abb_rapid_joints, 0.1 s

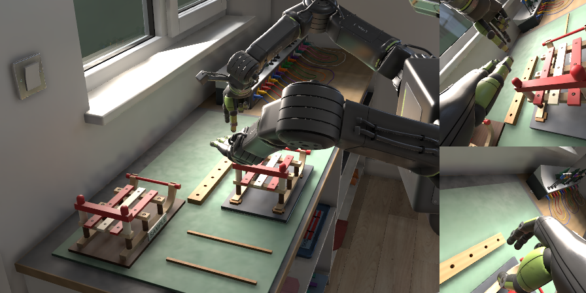R joints 119 33 -124 97 -96 95 -48, 513 -259 186, 0 0 -100, 26 -96 0, 46, tips 15 16 124, 24 77 125, 6 77 125, -10 41 66, -22 39 59. L joints 115 20 -133 104 78 0 31, 470 -57 144, 11 -28 -95, -34 89 -30, 29, tips 55 -104 74, 27 -143 97, 4 -153 102, -17 -145 98, -40 -123 85. Torso joints 330. Base. Camera 352 996 763, 14 -88 -46, -99 -14 -2
T_ROB_R: MoveAbsJ [118.9,32.5,-124.4,97.4,-95.6,95.0,-47.9], vmax, fine, tool0;
T_ROB_R: g_MoveTo 45.8;
T_ROB_R: Set_thumb [15.2,16.2,124.1];
T_ROB_R: Set_index [23.7,77.0,125.4];
T_ROB_R: Set_middle [5.9,77.0,125.2];
T_ROB_R: Set_ring [-9.7,40.5,65.8];
T_ROB_R: Set_little [-21.7,38.7,59.4];
T_ROB_L: MoveAbsJ [115.5,19.9,-132.5,104.2,77.8,0.5,31.1], vmax, fine, tool0;
T_ROB_L: g_MoveTo 29.2;
T_ROB_L: Set_thumb [55.4,-104.0,74.4];
T_ROB_L: Set_index [26.7,-143.5,96.7];
T_ROB_L: Set_middle [4.1,-153.1,102.4];
T_ROB_L: Set_ring [-17.5,-145.0,97.7];
T_ROB_L: Set_little [-39.7,-122.8,85.0];
Set_torso [329.9];
Set_base [0.0,0.0,0.0];

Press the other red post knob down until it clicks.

T_ROB_R: MoveAbsJ [119.0,32.5,-124.3,97.3,-95.5,95.1,-48.0], vmax, fine, tool0;
T_ROB_R: g_MoveTo 45.4;
T_ROB_R: Set_thumb [15.4,16.8,124.2];
T_ROB_R: Set_index [23.7,77.1,125.4];
T_ROB_R: Set_ring [-9.7,40.5,66.0];
T_ROB_R: Set_little [-21.6,38.7,59.4];
T_ROB_L: MoveAbsJ [126.5,14.3,-145.9,106.2,73.1,11.2,43.3], vmax, fine, tool0;
T_ROB_L: g_MoveTo 30.2;
T_ROB_L: Set_thumb [56.4,-104.1,74.4];
T_ROB_L: Set_index [26.6,-143.4,96.8];
T_ROB_L: Set_middle [4.1,-153.1,102.3];
T_ROB_L: Set_ring [-17.4,-145.0,97.7];
T_ROB_L: Set_little [-40.1,-123.3,84.7];
Set_torso [328.6];
